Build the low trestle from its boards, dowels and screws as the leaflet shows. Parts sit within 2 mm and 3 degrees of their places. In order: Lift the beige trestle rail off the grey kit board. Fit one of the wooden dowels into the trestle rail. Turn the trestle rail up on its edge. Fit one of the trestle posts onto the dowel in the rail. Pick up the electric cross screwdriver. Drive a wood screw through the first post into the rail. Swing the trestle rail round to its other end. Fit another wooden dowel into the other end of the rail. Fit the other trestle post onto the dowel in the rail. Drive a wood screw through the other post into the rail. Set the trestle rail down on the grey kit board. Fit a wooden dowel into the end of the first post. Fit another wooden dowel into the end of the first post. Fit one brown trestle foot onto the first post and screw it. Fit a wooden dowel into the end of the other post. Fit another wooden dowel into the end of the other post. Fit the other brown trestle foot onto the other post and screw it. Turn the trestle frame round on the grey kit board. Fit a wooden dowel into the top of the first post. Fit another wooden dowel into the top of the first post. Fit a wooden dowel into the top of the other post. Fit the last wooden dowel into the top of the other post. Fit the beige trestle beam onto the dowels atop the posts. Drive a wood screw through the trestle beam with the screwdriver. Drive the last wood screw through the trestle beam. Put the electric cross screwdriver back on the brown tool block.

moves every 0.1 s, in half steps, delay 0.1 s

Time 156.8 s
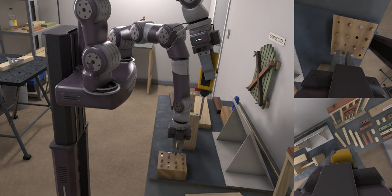C524 R550558425536592486464500407046e468481456 L540665477500600501400500508020e524542495

R497496503 L499520502
L499512502
hold
L499502502500500500481
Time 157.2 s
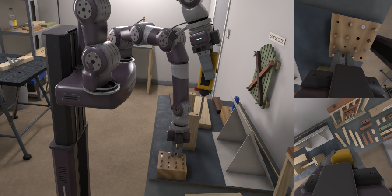C524 R550557425536592486464500407046e468481456 L540668477500600500400500508019e524546494

hold
hold
hold
hold
hold
